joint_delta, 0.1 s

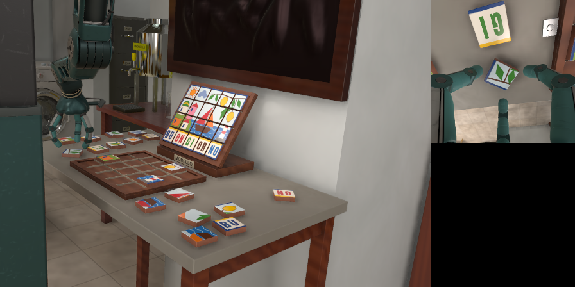R joints -89 11 70 -24 -48 -142, 117 418 845, 0 0 -100, -47 -88 0, 73, tips 0 -45 152, 39 23 152, -39 22 152. Torso joints 841. Base. Camera -206 -912 1195, 52 82 -24, 85 -52 6

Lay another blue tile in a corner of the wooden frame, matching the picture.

R498510476506520485501t500500500i500500500m500500500 B500500500
